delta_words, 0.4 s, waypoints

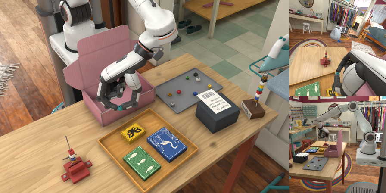R -84 620 599, 1 94 -34, -100 0 -1, 2, tips 24 48 155, 26 80 157, 9 62 93, -14 59 83, -31 58 76. Base. Camera 782, 0 68 73, 100 0 0

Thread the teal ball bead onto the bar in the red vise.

R left 119 up 36 near 104 tipnear 1 ccw 1 close 2t501503499i500496498m500500500r500500500l501500501 B500500500
